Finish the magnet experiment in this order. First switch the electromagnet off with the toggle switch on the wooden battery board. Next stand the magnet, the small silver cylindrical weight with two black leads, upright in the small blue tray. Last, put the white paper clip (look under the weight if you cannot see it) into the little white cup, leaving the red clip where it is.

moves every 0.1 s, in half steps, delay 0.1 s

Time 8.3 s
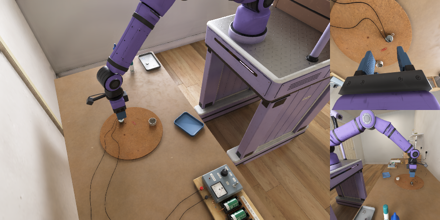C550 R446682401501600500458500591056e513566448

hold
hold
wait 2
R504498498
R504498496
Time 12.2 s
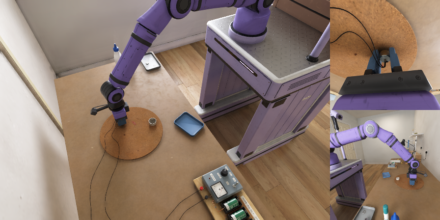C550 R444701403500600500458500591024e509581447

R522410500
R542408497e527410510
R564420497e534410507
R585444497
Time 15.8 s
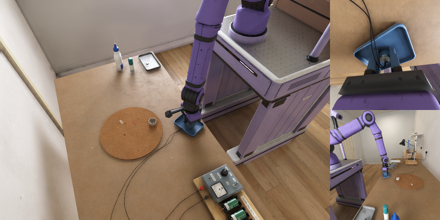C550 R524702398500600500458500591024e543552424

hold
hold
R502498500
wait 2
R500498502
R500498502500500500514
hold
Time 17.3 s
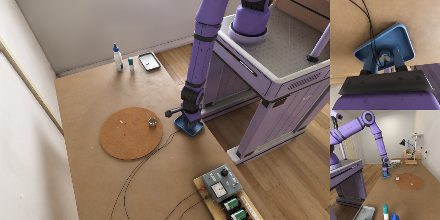C550 R524701398500600500458500591038e544551424

R492426501500502500500
R468432501500514500500
R444448501500526500500
R428460502500534500500
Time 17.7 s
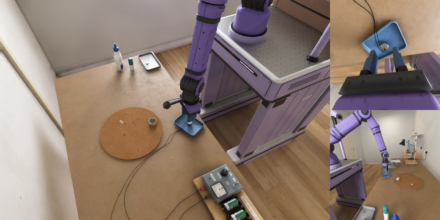C550 R521687398500600500462500592038e546540430

R424470502500534500462
R419478503500536500500
R419482503498536500500
R417486503498536500500
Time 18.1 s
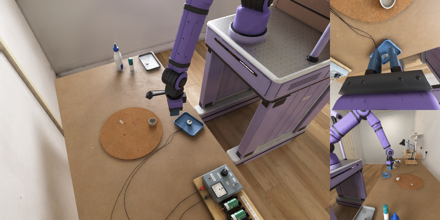C550 R504680399500600500488500599011e542539435

R411490503500536502500
R414494501500536502500
R416496501500536500500
R415496503500536500500
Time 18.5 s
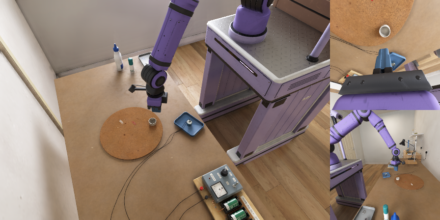C550 R485679400500600500515500599000e536544436

R417498503500536500500
R418502501498536500500
R418506501498536502500
R418508501500536502500
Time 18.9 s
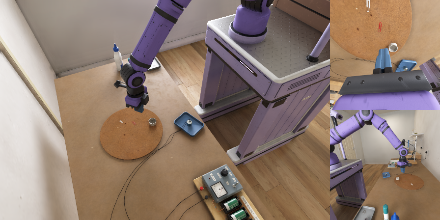C550 R466679400500600500542500591000e529553436

R422510502500532500500
R436510503500526500500
R458508503500520502500
R480502500
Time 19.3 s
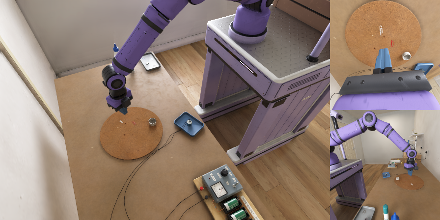C550 R449682401500600500563500578000e522565436

hold
hold
hold
hold
hold
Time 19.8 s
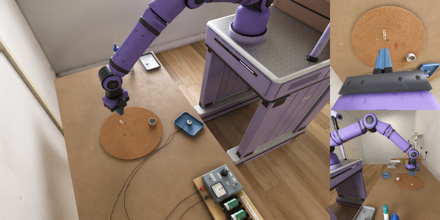C550 R446682401499600500566500575000e521567436

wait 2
R502512498498502498500
R504530498495502494500
R506548498493502491500
R506560497493504491500
R508562497493504491500
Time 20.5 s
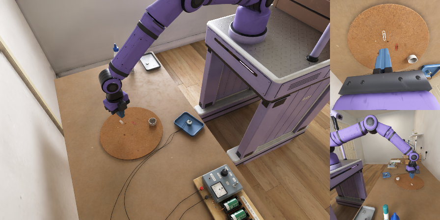C550 R447689401503600497567500574000e518571437

R506554498493502491500
R504536498494502496500
R502524500
R502516498498500500500
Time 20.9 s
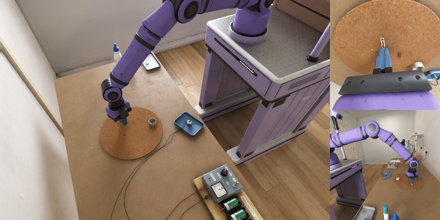C550 R448701400509599492569500572000e514581439

R502516500
hold
hold
R500508504
R496510506
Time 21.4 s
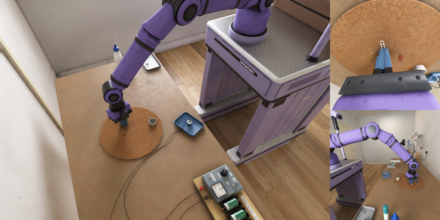C550 R448703400509599491569500572000e514583439

R491512511
R491514513
R491516515
R491516515
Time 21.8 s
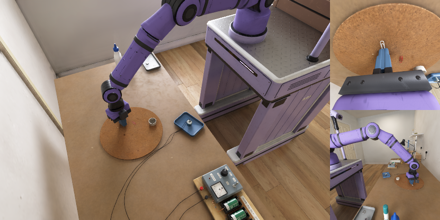C550 R446703400509599491569500572000e513584440

R489516517
R488516519
R490516519
R491516517
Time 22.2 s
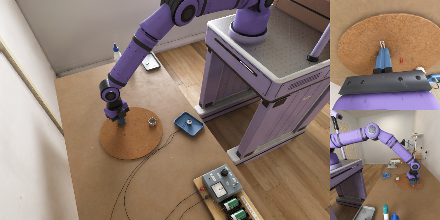C550 R444703402509599491569501572000e512585442

R491516517
R490516519
R491516517
R491518517
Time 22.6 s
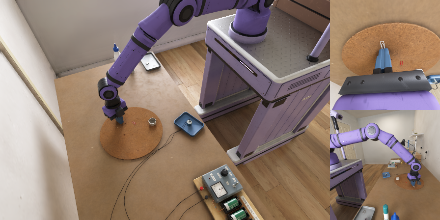C550 R442703404509599491569501572000e511586443

R491518517
R490516519
R490516519
R490518519
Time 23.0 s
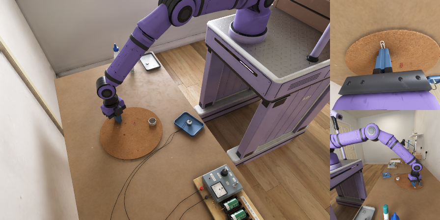C550 R440703406508599491569501572000e510586444

R490518519
R492518519
R492516519
R490516519
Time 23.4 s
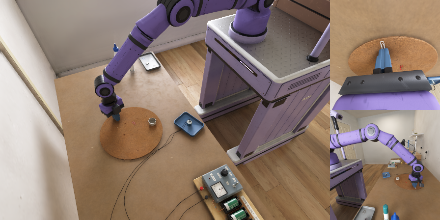C550 R438703408508599491569501572000e508587446

R490518519
R491518517
R493516515
R497516514
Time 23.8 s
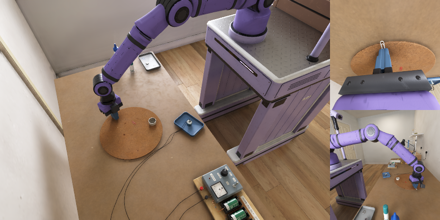C550 R436703410509599491569501572000e507588447

hold
hold
R502492504500498498500
R499486510502496500524
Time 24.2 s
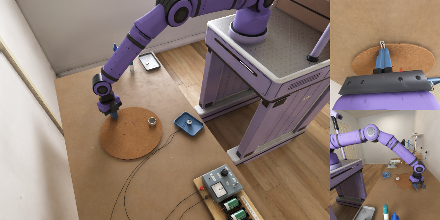C550 R435703411508599491569501572000e507589447

R489488517505498506500
R476492524511500511500
R466494527515500515500
R465498529515500517500
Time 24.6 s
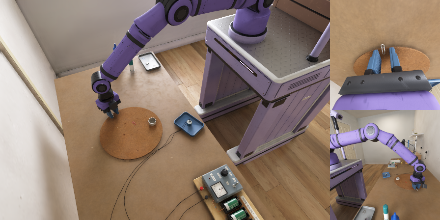C550 R432701415505600496568500573024e508587447

R476502520511500513500
R487508511507500509500
R496510504
R502510502
